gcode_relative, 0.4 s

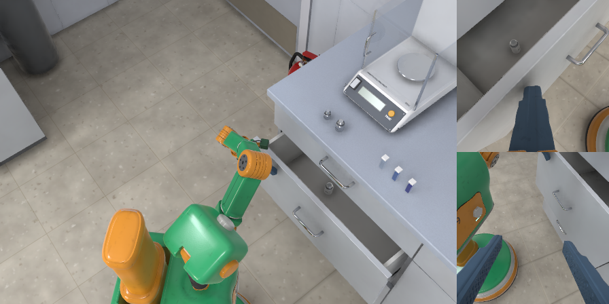R 306 -42 378, -24 71 -66, 95 32 -1, 80. L 191 438 218, 59 3 -80, 3 -100 -1, 0. Camera 250 -373 1627, -13 52 -84, 99 14 -6

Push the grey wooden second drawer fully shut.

T1 G91 G1 X0.4 Y0.0 Z-0.2
T2 G91 G1 X36.2 Y35.6 Z-0.5 A3.6 B-4.3 C1.7 S0.0
